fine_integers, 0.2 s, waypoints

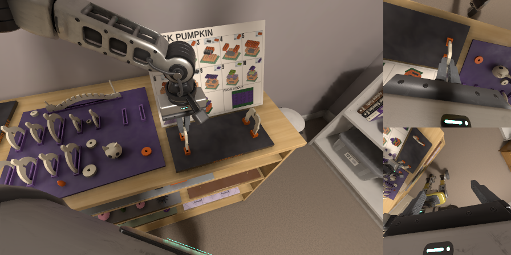R 316 -251 553, 0 0 -100, 0 -100 0, 110. L 388 128 110, 0 0 -100, -55 84 0, 5. Base. Head 17 53. Camera 111 21 504, 58 17 -80, 29 -96 0
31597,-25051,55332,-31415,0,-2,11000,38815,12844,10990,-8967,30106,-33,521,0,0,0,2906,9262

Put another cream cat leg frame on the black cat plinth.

31609,-25051,55330,-31412,-4,-1,11000,38815,12844,10090,-8962,30111,-33,22,-19,1,-1,2898,9255
